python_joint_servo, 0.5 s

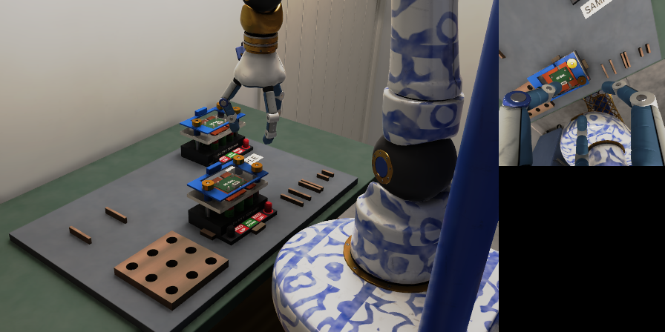R joints 30 3 17 123 -1 54 137, 388 -82 202, 0 0 -100, -87 -50 0, 70, tips 0 -43 147, 37 21 147, -37 22 147. Torso joints 516. Base. Camera -161 666 630, 53 -70 -48, -79 -61 2
arm.servo_j([0.530, 0.053, 0.291, 2.139, -0.012, 0.950, 2.390])
arm.gripper.move(0.070)
arm.move_thumb(0.000, -0.043, 0.147)
arm.move_index(0.037, 0.021, 0.147)
arm.move_middle(-0.037, 0.022, 0.147)
torso.move(0.516)
base.move(0.000, 0.000, 0.000)

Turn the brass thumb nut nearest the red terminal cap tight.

arm.servo_j([0.529, 0.042, 0.289, 2.112, -0.012, 0.994, 2.389])
